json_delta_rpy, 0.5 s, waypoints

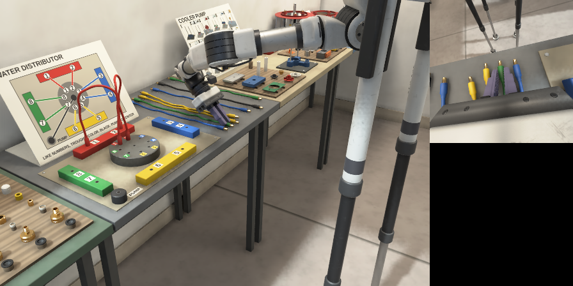R 632 106 18, -69 -15 -71, -21 98 -1, 13. Base. Camera -303 1047 641, 64 -61 -47, -70 -72 -2

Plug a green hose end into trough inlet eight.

{"arm": {"position": {"x": 0.8, "y": 2.3, "z": 48.1}, "rotation": {"roll": 3.6, "pitch": -3.7, "yaw": -1.5}, "grip": 0.00}, "base": {"forward": 0.1, "left": 0.0, "turn_left": 0.0}}
